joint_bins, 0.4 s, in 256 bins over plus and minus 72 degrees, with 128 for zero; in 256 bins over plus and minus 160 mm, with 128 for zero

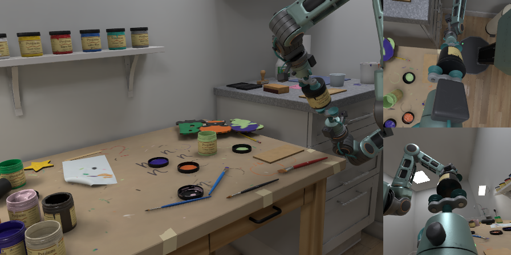R joints 51 22 82 111 -52 -33 62, 379 73 164, 0 61 79, 100 0 1, 40. L joints 168 -9 -24 125 -69 -40 -73, 394 145 248, -2 -60 -80, -99 15 -9, 0. Torso joints 501. Camera -271 1084 443, 79 -55 -27, -59 -81 -5

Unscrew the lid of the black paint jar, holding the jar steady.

129 127 128 129 128 129 127 255 128 128 129 128 128 129 128 0 128
